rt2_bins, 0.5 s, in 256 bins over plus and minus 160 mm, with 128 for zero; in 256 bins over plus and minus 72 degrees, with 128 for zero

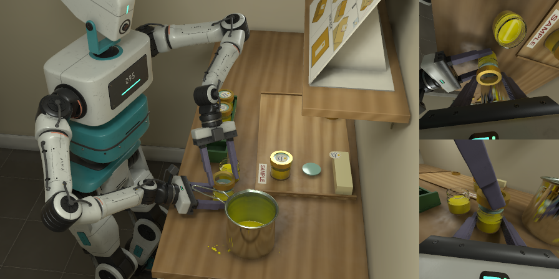R 486 -27 21, 67 66 -34, 71 -71 0, 65. L 484 -29 101, 40 -34 -85, 64 77 0, 70. Base. Camera 1087 -1220 1290, -38 69 -61, 88 47 -1

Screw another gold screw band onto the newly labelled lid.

0 128 128 128 128 128 128 147 129 129 118 128 128 128 135 128 128 128
